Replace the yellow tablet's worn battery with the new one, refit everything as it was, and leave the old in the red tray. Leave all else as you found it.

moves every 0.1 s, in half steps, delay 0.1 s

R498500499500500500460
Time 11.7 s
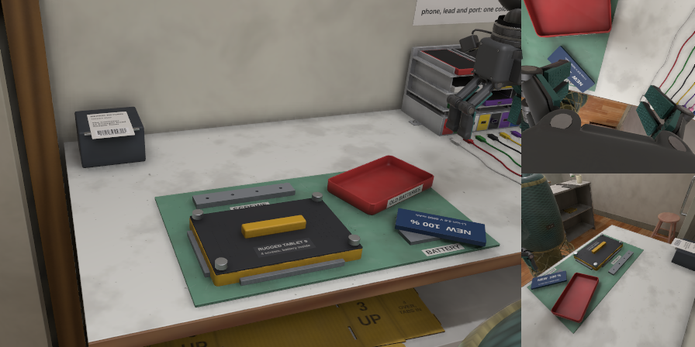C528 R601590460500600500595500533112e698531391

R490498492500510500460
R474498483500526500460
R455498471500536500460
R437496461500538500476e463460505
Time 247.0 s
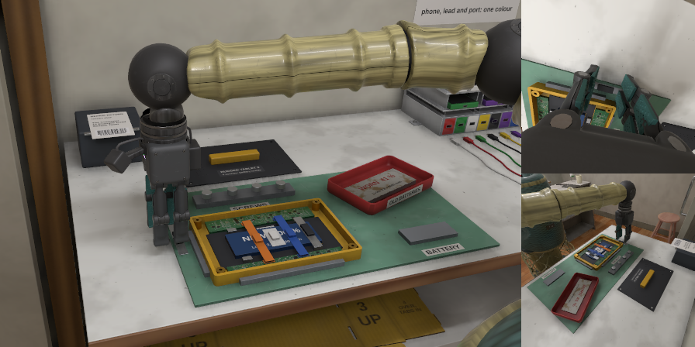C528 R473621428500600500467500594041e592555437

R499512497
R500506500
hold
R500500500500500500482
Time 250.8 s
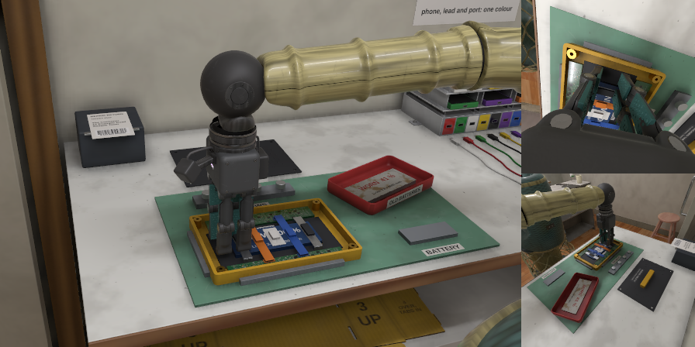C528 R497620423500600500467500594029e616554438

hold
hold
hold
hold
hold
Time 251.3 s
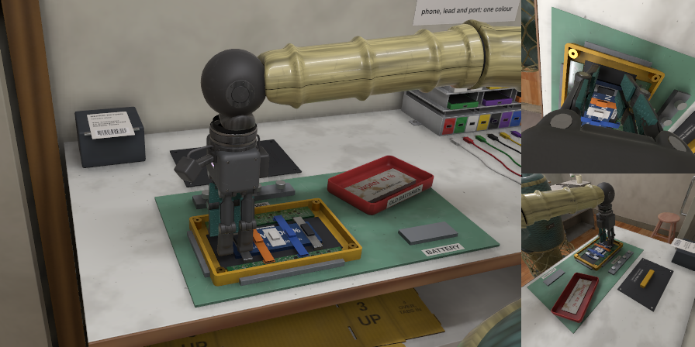C528 R497619423500600500467500594039e616553438

R499484502
R499468508500500500506
R498464537e503492497
R498472571e504504501
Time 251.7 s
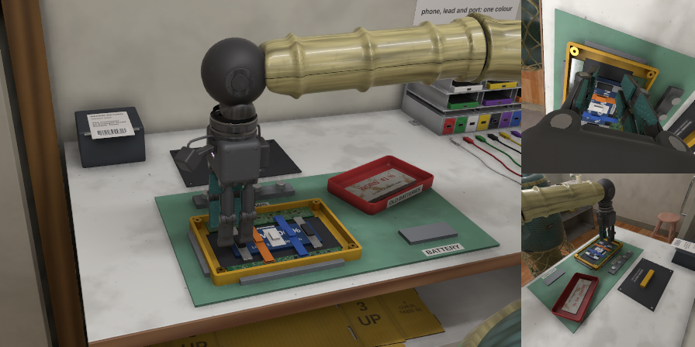C528 R497614426500600500467500594039e616551437

R499488594e503510503
R498496602e501514504
R497500606e496516505
R496502608e485516506
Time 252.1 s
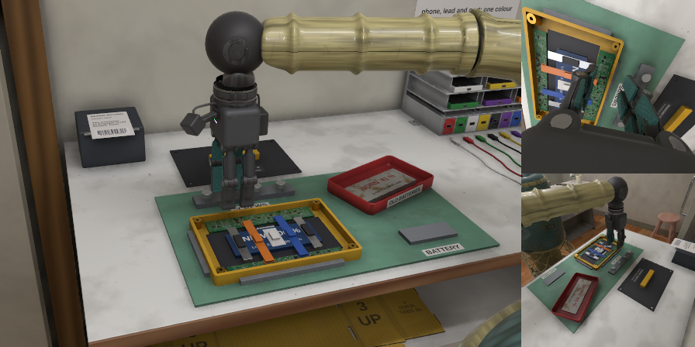C528 R497612448500600499467501594045e616554438

R497502606e484516505
R497500606e480514504
R496500608e473514504
R496500608e469516505
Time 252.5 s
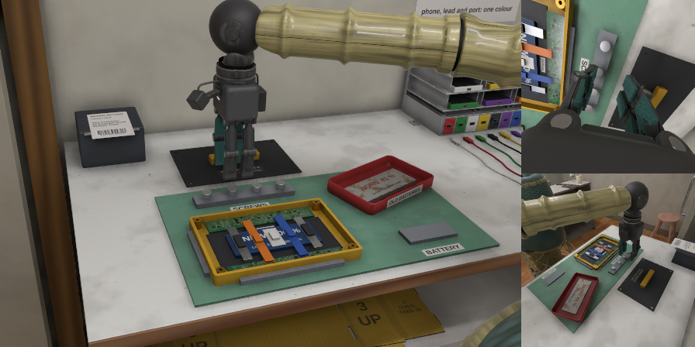C528 R496612472500600499467501594045e611558439

R496502602e465514503
R499504594e466514502
R498508577e466514502
R497514560e472516501
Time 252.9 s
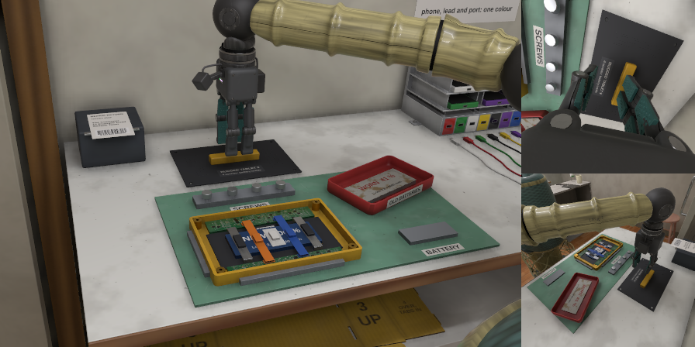C528 R496613493500600499467501594045e603561440

R498518537
R499518516
R499510504
hold
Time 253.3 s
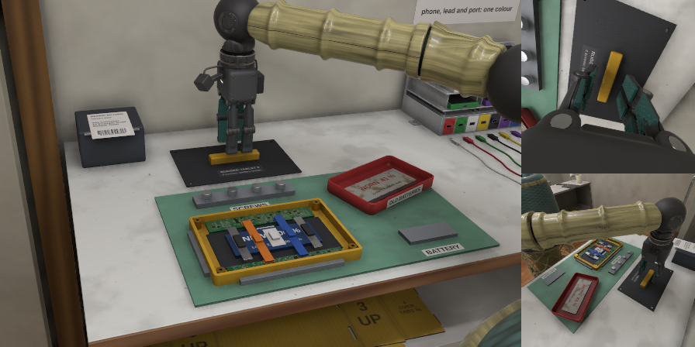C528 R496616498500600500467500594045e601564440

R500500500
hold
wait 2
R500510500500500500489
R500520500
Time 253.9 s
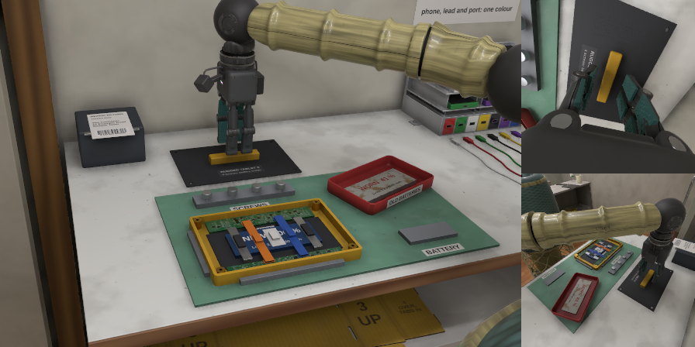C528 R496616498500600500467500594045e601564440

R500524500
R500522500
R501518498
R501512498
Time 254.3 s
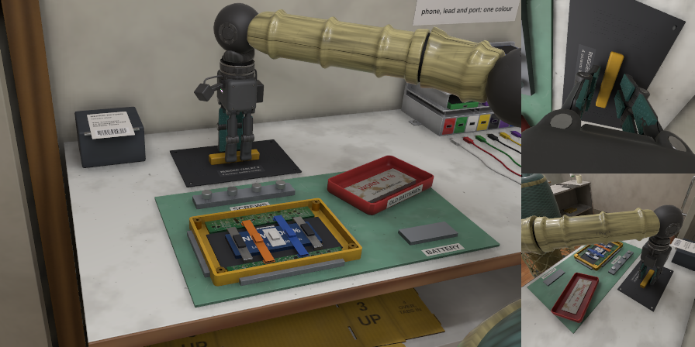C528 R496622498500600500467500594034e602566441

R500504500
hold
R500500500500500500478
hold
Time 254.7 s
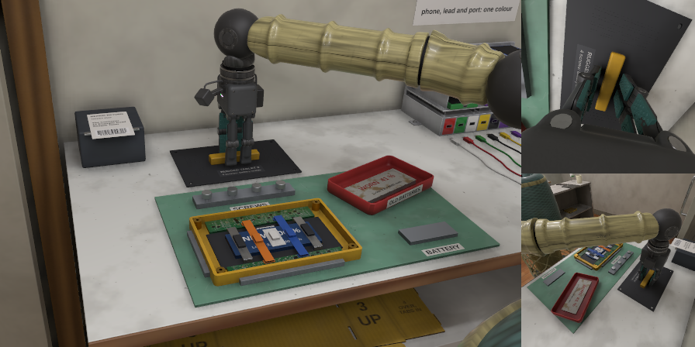C528 R496623498500600500467500594034e602566441

hold
hold
hold
hold
R498484499500500500490e498498499
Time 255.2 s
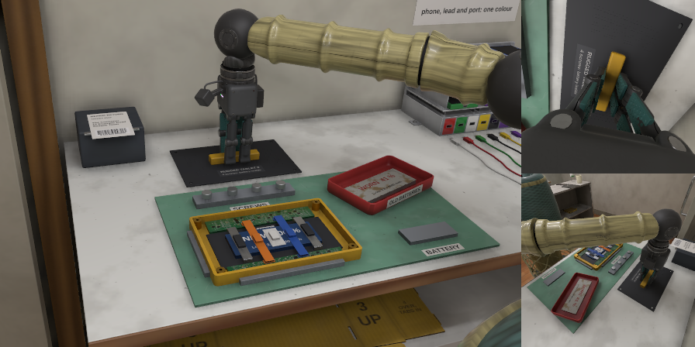C528 R496623498500600500467500594020e602566441

R499466496e499490497
R504448482e508478496
R509440467
R517452440
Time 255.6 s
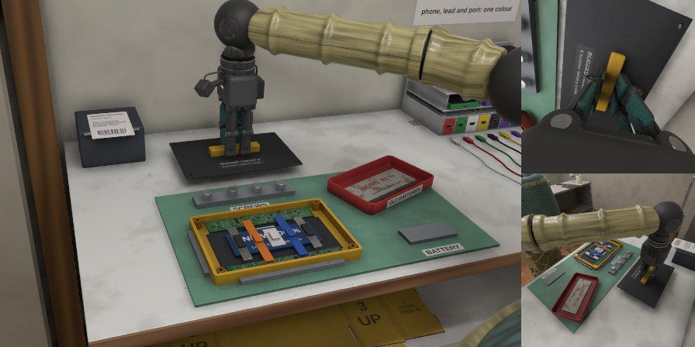C528 R497615496500600500467500594019e604561440

R521474414e556474495
R525490405e558486498
R525496403e556488497
R526498401e550488495
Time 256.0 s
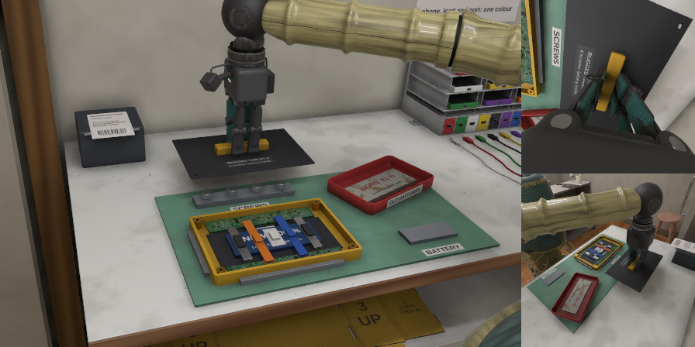C528 R501610478500600501467499594019e617557439

R526500401e546488494
R525500403e542490495
R525498403e538490493
R523500402e534490492
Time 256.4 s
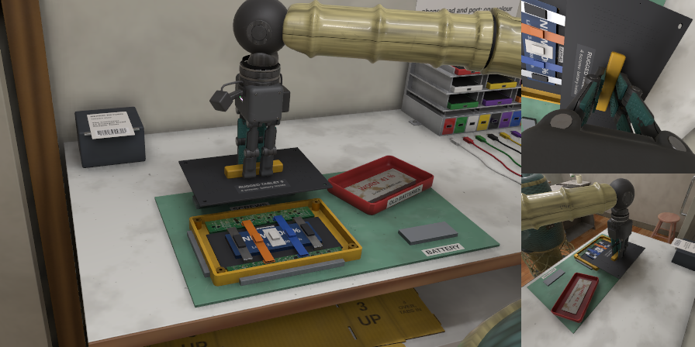C528 R507610456499600501467499594019e627554438

R523500404e530490493
R523504411e525490493
R520512420e518494495
R514524444e510508501
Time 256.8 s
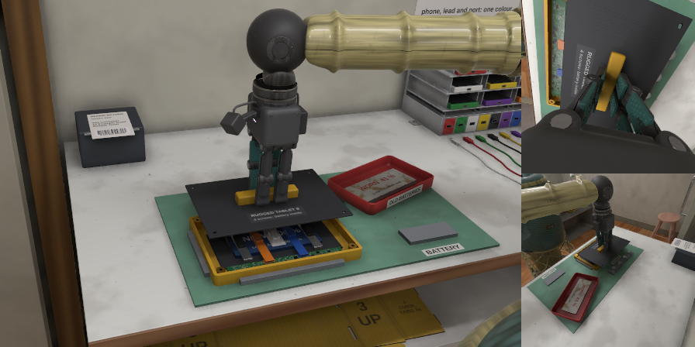C528 R512611436499600501467499594019e633552436

R509532467
R502532486
R499522496
R497510497
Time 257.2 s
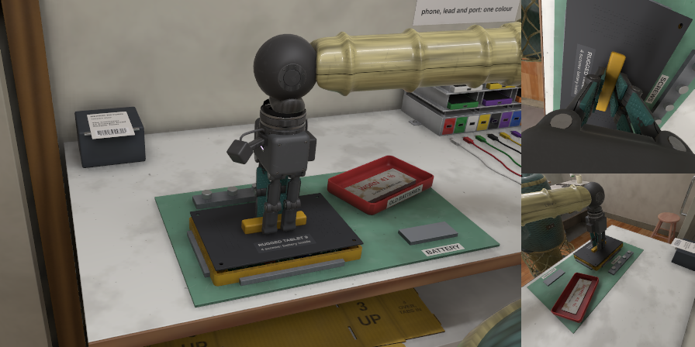C528 R514617430500600500467500594019e633554437

R497502495
R501502498
R503502503
R501502503
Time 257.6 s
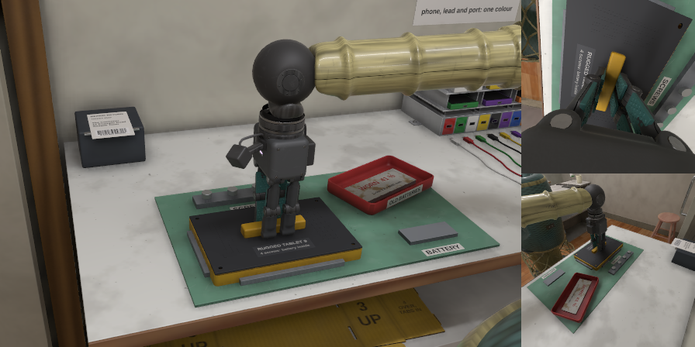C528 R514618430500600500467500594019e634554437

R499500497
hold
hold
hold
R501502498500500500510
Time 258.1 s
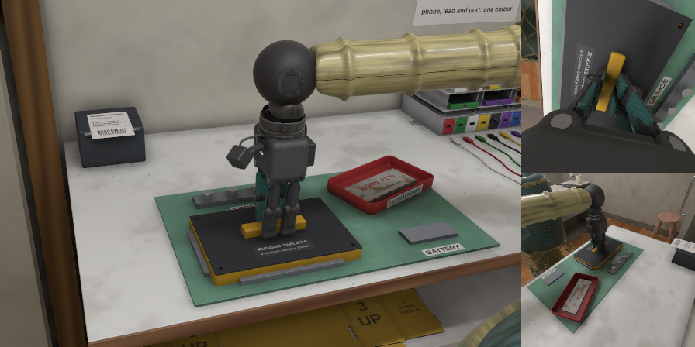C528 R514618430500600500467500594019e633554437

hold
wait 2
R498498499
hold
hold
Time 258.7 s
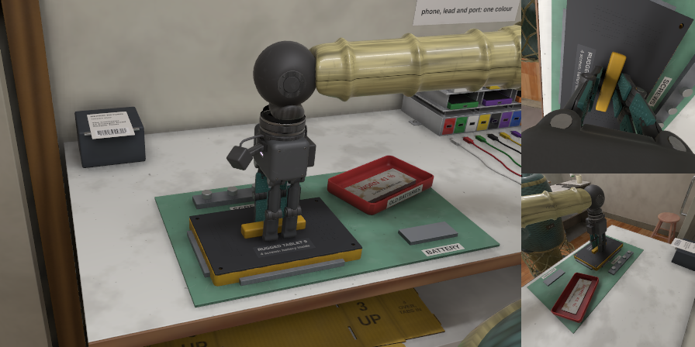C528 R514618429500600500467500594030e633554437

R500500500
hold
R500492500
R500476500e499494497
R491468514500492500500e492494499
R476470543500482500500e476498503
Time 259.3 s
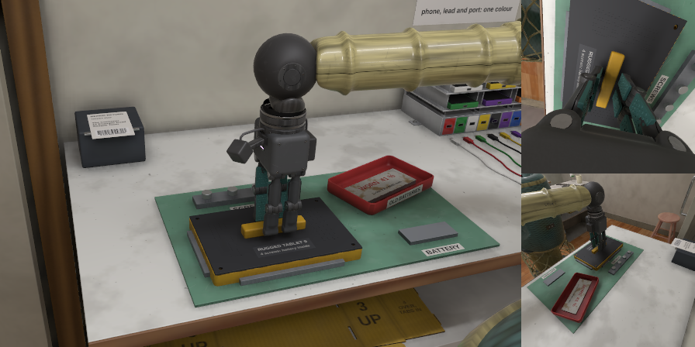C528 R513613431500600500465500594030e633553436

R461480567501478498500e462506507
R453492581501476498500e453514510
R451498585500476500500e448516511
R454502582502476501500e451516509
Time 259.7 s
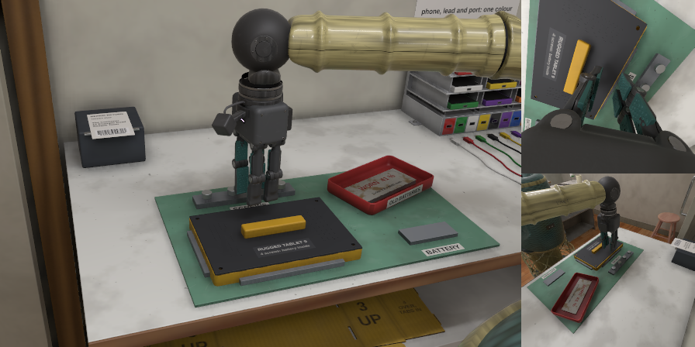C528 R504611448500600499449501586030e623555438

R461510569502476501500e458518507
R468516553502476501500e467518506
R480520536502480501500
R490520518502488501500
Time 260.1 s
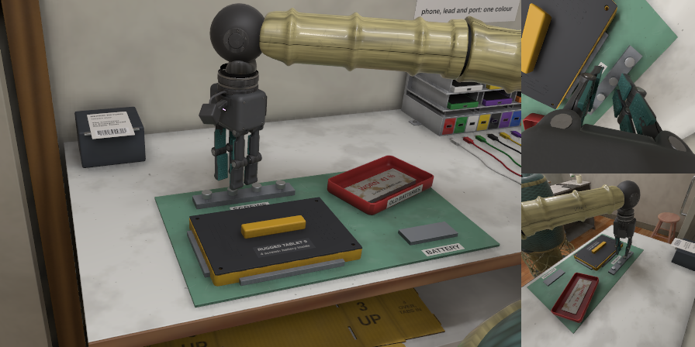C528 R497614460501600499434501576030e615559440

R496514507501494503500
hold
R501502498
hold
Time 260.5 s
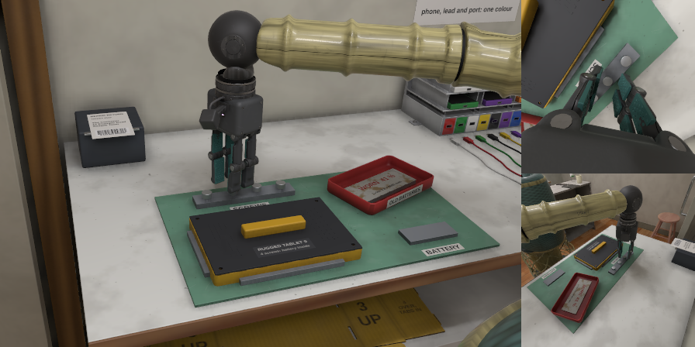C528 R497616461500600500432500574030e615560440

R500500500
hold
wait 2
R500510500501498498493
R500520500
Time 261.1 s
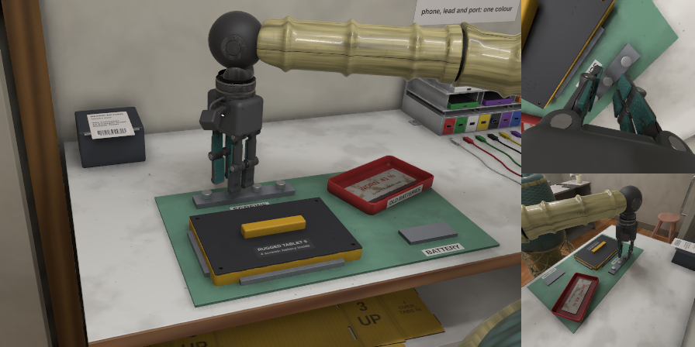C528 R497616461500600500432500574030e614560440

R498522499500500500500
R500514500e503514503
R500506500
hold
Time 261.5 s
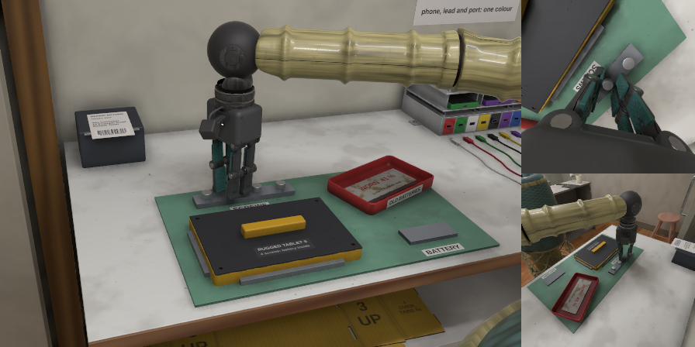C528 R497620461500600500432500573023e615562441

hold
R501500498500500500485
R500500500
hold
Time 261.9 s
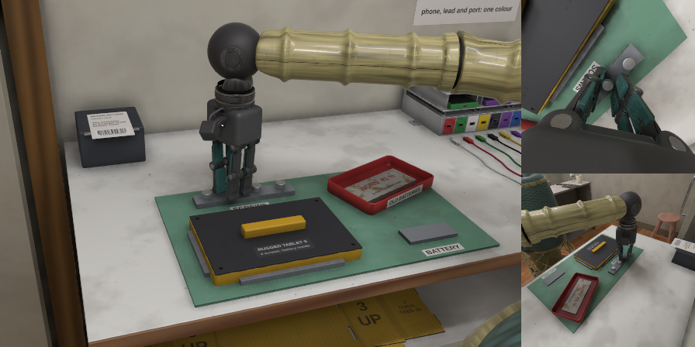C528 R497620461500600500432500573014e615562441

hold
hold
hold
R500484500500498500500
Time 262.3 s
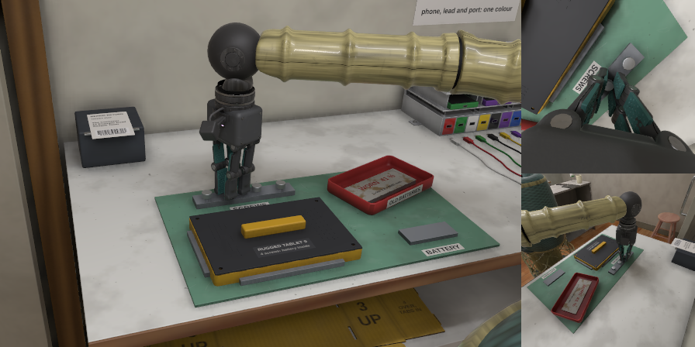C528 R497620461500600500432500573013e615562441

R499466496500492500500
R499450479500480500500
R499446458500468500500e504480495
R498460430500462500500e505488497
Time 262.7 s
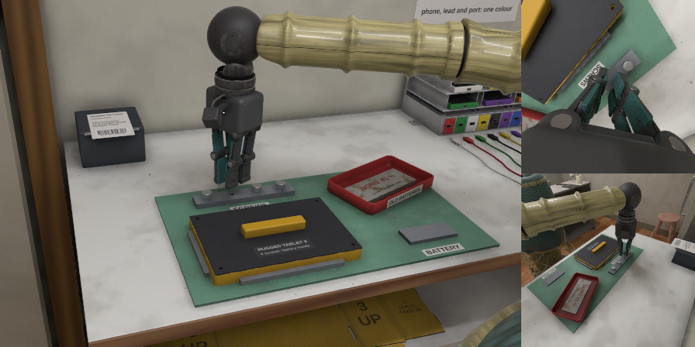C528 R496611456500600500422500563013e615558439

R496482408500462500500e505492497
R495494399500462500500e499494497
R495498398498462499500e494496498
R496500396498462499500e490496499
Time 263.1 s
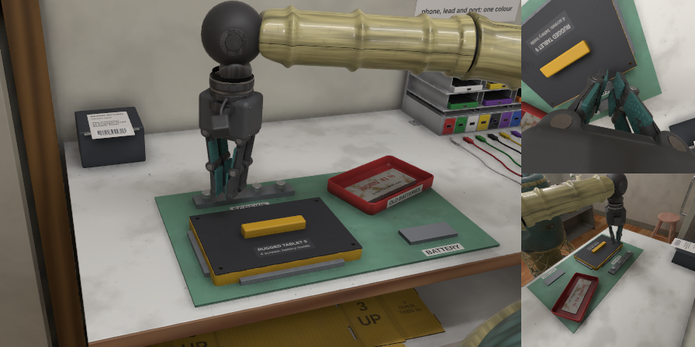C528 R495608435500600501407500537013e615556439

R495500398498462499500e485498499
R495500404498462499500e481500500
R496502415498462499500e481500500
R496506427498462499500e483502501
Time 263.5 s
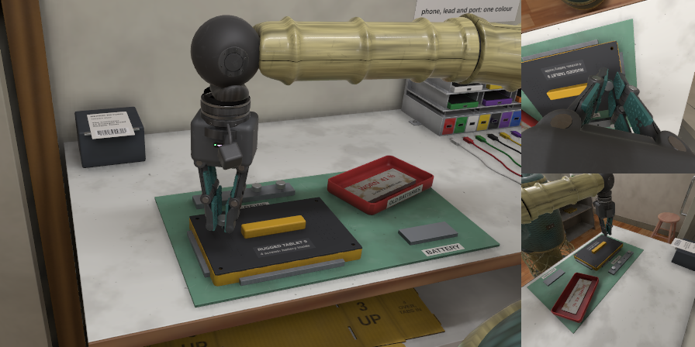C528 R495608414500600501400500508013e612555439

R498510442498466499500e482510503
R497510463498476499500
R498510480500484500500
R499506491500492500500
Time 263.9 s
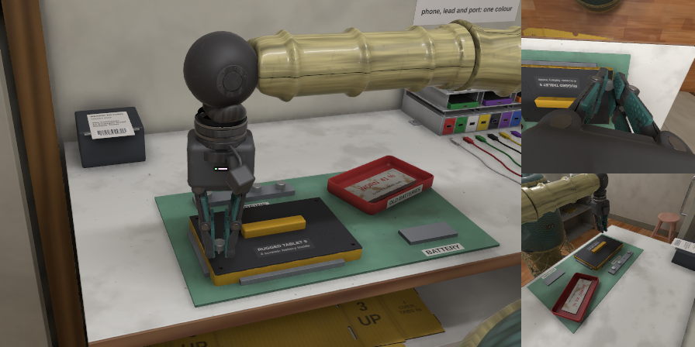C528 R494610405500600500401500488013e609557439

hold
R500500500
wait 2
R500502500500486500500
R500502500500470500500
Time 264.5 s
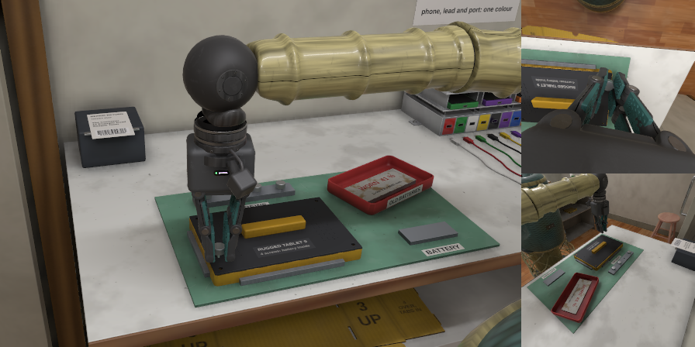C528 R494611405500600500401500486013e609557439

R500504500500466500500e500520506
R500504500500466500500
R502504501500466500500
R500502500500466500500
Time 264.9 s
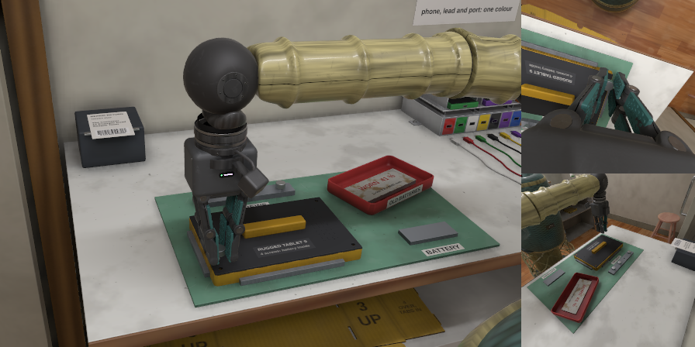C528 R494612405500600500408500461013e609560440

R500502500500466500500e499516504
R500504500500466500500
R500504500500466500500
R500504500500466500500e501514504
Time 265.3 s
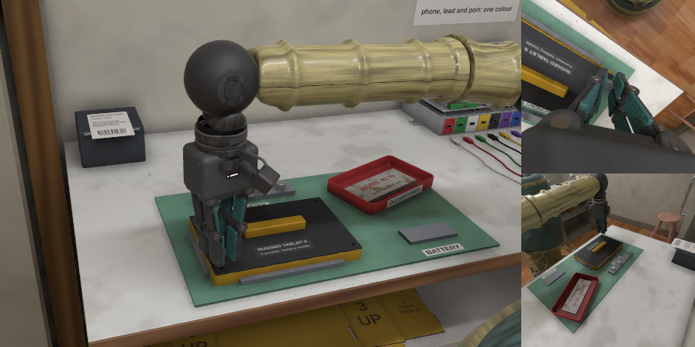C528 R494612405500600500422500438013e608563441

R500504500500468500500
R502504501500468500500
R500502500500466500500e501516504
R500502500500466500500
